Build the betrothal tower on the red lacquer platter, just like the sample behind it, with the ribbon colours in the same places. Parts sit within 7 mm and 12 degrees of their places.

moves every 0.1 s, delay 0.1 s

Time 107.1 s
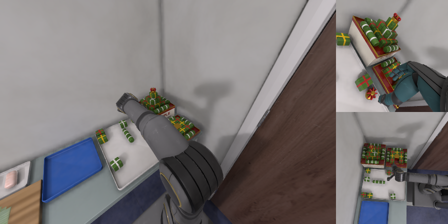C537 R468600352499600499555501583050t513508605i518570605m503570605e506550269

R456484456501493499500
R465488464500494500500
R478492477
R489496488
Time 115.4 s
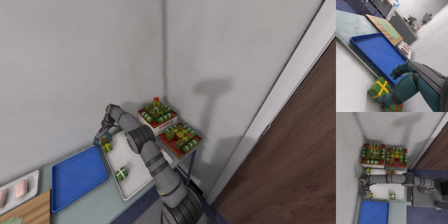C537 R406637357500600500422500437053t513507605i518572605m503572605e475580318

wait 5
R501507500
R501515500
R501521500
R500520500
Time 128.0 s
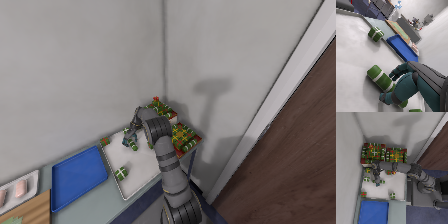C537 R442647365500600500422500437041t513512604i517566605m503566605e492570319

Rt500505500i500494500m500495500
Rt500503499i500499499m500500499
Rt501508498i500497499m500500499
Rt501511497i500495498m500498498
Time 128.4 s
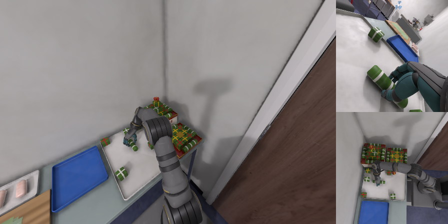C537 R442647365500600500422500437027t513519604i518559605m503559605e492570319

hold
R501493500t501510498i500492499m500495499
R503482500501500499500e500493492
R514472499503500497500i500493499e503485484
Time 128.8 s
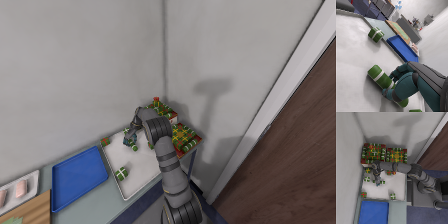C537 R442645365500600500422500437024t513521604i518558605m503558605e492569318

R530468497507500493500t500511498i500493498
R545470496509500489500
R555475495510500487500
R560481495510500487500
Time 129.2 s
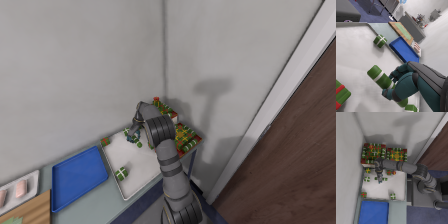C537 R452637364508599507423511437024t512521604i518557605m503558605e494563312

R563486495509500488500
R564491496508500489500
R565496496507500490500
R565501496506500492500
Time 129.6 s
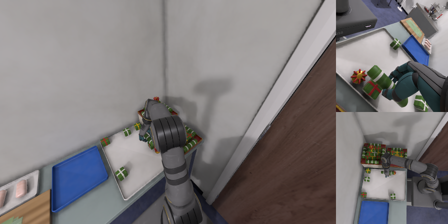C537 R473632363521596518425527440024t512521604i518557605m503558605e500556302

R565505496505500493500
R559508496503499495500
R550509497502499496500
R535507498
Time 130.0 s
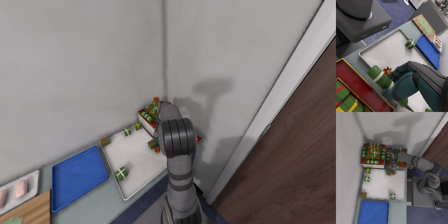C537 R496634361528593523428536441024t512521604i518557605m503558605e506553296

R520504499
hold
hold
Rt502511497
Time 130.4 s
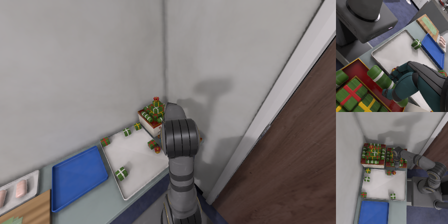C537 R501635361529593524428537441024t512521604i518557605m503558605e507553296

hold
R500501501
R501507502
R503514504
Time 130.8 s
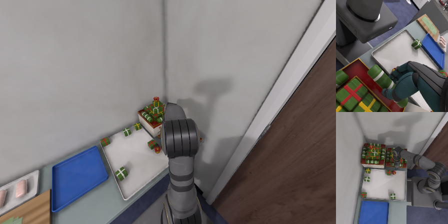C537 R501636361529593524428537441023t513522604i518558605m503558605e507553296

R503518504
R503518504
R502515502
R502513502
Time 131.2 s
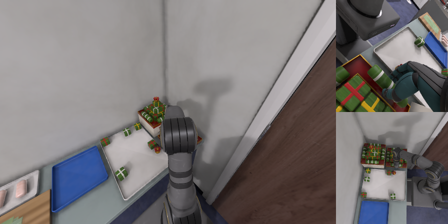C537 R502641362529593523428537441023t513522604i518558605m503558605e506554298

R501508501
hold
hold
R500500500
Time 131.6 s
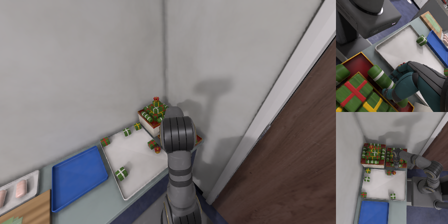C537 R502644362529593524428537441023t513522604i518558605m503558605e506554300

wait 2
Rt500505499i499496499m500498499
Rt500501500i500499500m500499500
Rt500499500i500501500m500501500
Rt500499500i500502500m500502500
Rt500498500i500502500m500503500
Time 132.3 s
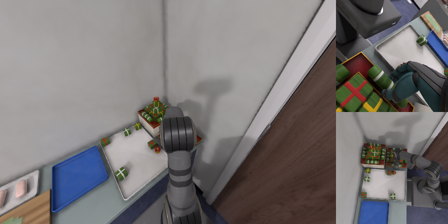C537 R502644362529593524428537441027t513520605i518559605m503559605e506554300

Rt500499500
Rt500498500m500501500
Rt500499500
R499495500
R498485499
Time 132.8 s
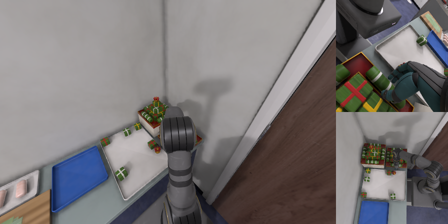C537 R502644362529593524428537441030t513518604i518560605m503561605e506554300

R498476499i500501500
R498472499
R499476499
R499485500
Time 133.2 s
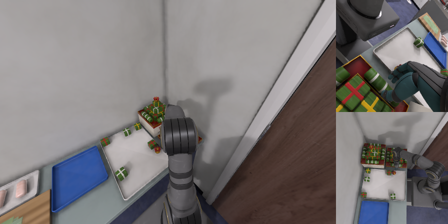C537 R502638362529593524428537441030t513518604i518561605m503561605e507553297

hold
hold
hold
hold
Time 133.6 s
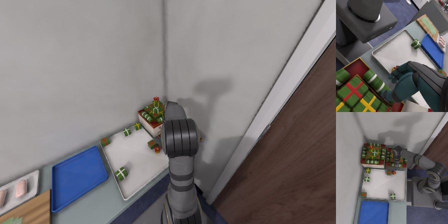C537 R501634362529593524428537441030t513518604i518561605m503561605e507553296

R491501501498500503500t500494500i500505500m500505500
R481502501495500506500t500488500i500511500m500511500
R468503502491500511500t500489500
R459504503488500514500t500493500
R453505504487499516500
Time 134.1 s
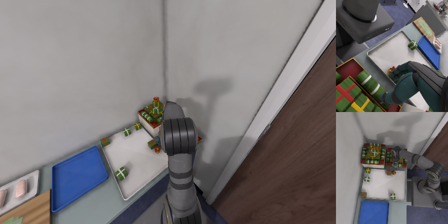C537 R496634362524595519426530440048t513509605i518570605m503570605e506554299

R452505504487499516500
R458505503488499514500
R467504502490500512500
R480503501
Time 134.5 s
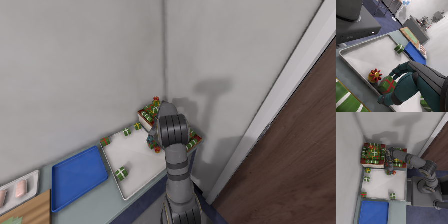C537 R479636363505600504424506436053t513507605i518572605m503572605e503559309

hold
hold
hold
hold
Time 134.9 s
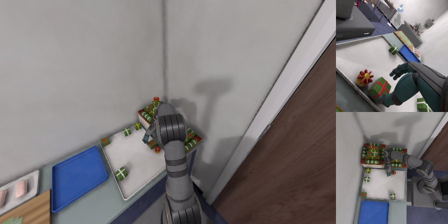C537 R475637363500600500423500436053t513507605i518572605m503572605e502560311

R500507500
R500515500
R500520500
R500520501
R500514500
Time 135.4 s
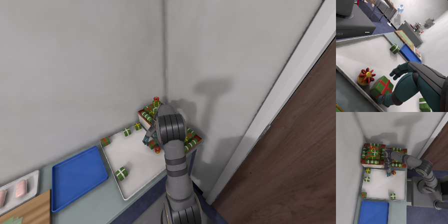C537 R475641363500600500423500436053t513507605i518572605m503572605e502561312

R500508500
hold
hold
hold
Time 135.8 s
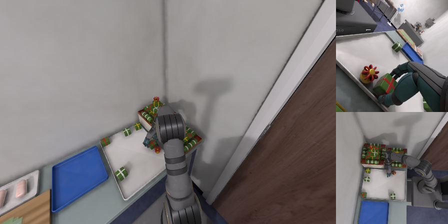C537 R475644363500600500423500436053t513507605i518572605m503572605e502562313

Rt500504500i500497500m501497500
Rt500506500i500495500m501495500
Ri500495500m500495500
Rt500505500i500495500m500495500
Rt500504500i500495500m500495500
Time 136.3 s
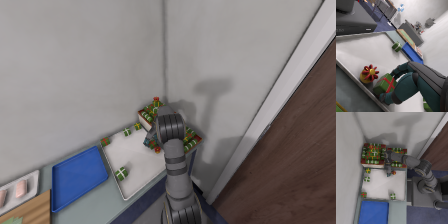C537 R475644363500600500423500436043t513511605i518567605m504567605e502562313

Rt500499500i500498500m500498500
Rt500506500i500497500
Rt501513498i500494499m500498499
R500498501t501518497i499491499m500496499
R500486501t501516497
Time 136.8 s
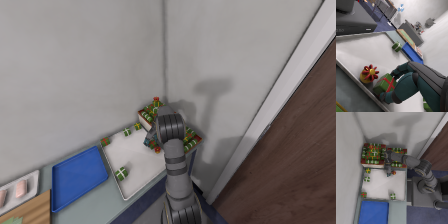C537 R475644363500600500423500436039t513514605i518565605m503566605e502562313

R501473501500501500500t501516497i499488498m500492499
R506461505500506500500i500487498
R513458509500512500500t501516497
R519462514500518500500
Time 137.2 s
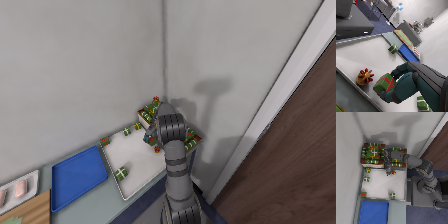C537 R477634364500600500420500440037t513515604i518564605m503564605e504559310

R523469516500522500500
R525476517499523500500
R526479518500524500500t501515497i500490498m500494498
R526482517500524500500
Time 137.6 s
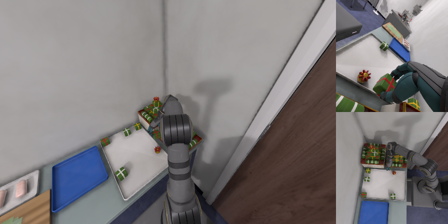C537 R485625369500600500407500462037t513515605i518564605m503564605e507558307

R527483517500525500500t500514497i500491498
R527486515500524500500m500495499
R527488514500524500500t501516497i499490498
R527491511500524500500t501517497
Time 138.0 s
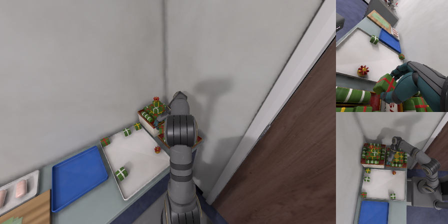C537 R493620374500600500401500489037t513514604i518563605m503564605e509556305

R528493510500524500500m500494499
R528497508500524500500
R529499508500524500500
R529502506500525500500
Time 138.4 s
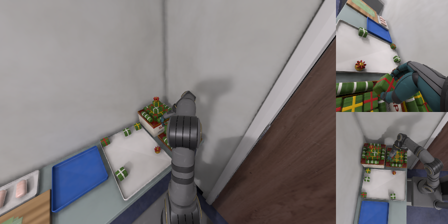C537 R503618377500600500401500517037t513514604i517563605m503564605e511555302

R529505504500525500500
R530507502500524500500
R530510501500524500500
R531512500501524500500
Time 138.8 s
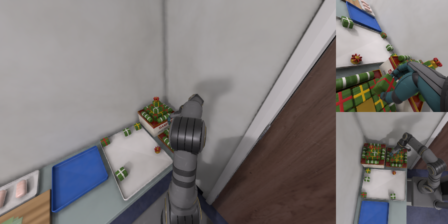C537 R511620378500600500409500541037t513514604i517563605m503564605e513554299

R530514499501524499500
R531515498500524499500
R530515498500524499500
R527514499500521500500
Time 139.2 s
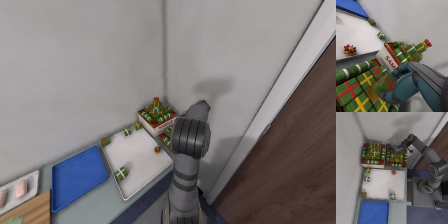C537 R523625378500600500426500567037t513514604i517563605m503564605e514552295

R521511499500517500500
R513507500
hold
hold
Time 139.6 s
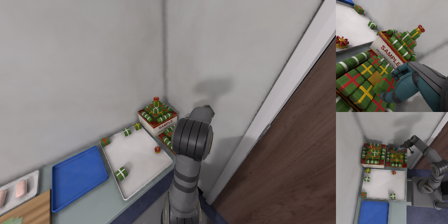C537 R528628377500600500436500577037t513514604i517563605m503564605e515552295

hold
R500499500
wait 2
R500506500500501499500
R500511500
R499514500
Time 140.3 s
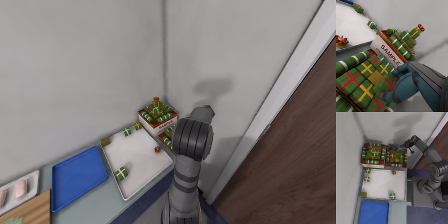C537 R529629377500600500437500577037t513514604i517563605m503564605e515552295

R499513500501500499500
R500509500
R500505500
R500502500500500500500
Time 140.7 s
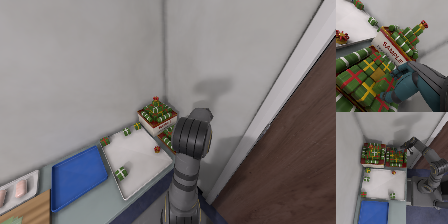C537 R529633377501600501437500578037t513514604i517563605m503564605e515553296

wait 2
Rt500509499i500495499m500497499
Rt500499500i500499500m500499500
Ri500501500m500501500
Rt500499500i500502500m500502500
Rt500499500i500502500m500503500
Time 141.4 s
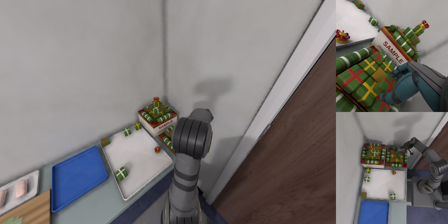C537 R529633377501600501437500578040t512512605i517565605m503565606e515553296

Rt500498500i500503500m500503500
Rt500494500i500506500m500506500
hold
Rt500496500
Rt500499500
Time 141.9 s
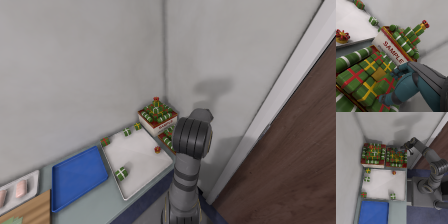C537 R529634377501600501437500578052t512507605i517571605m503571606e515553296

R499492500
R497480500
R486473495
R468477488
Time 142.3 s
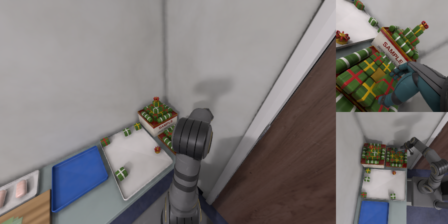C537 R528630377501600501437500578053t512506605i517572605m503572605e514552293

R450487482
R440497478
R435503478499501500500
R434507479
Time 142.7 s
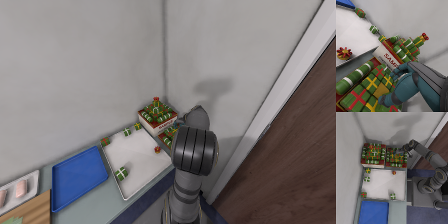C537 R513626371501600501437500578053t512506605i517572605m503572605e513549281

R432508483
R431508487500500501500
R431508493
R430508498500501501500
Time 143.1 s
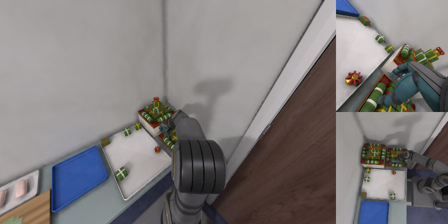C537 R490629366501600500438501578053t512506605i517572605m503572605e512549276

R431509505
R431509511
R432508517
R433508522
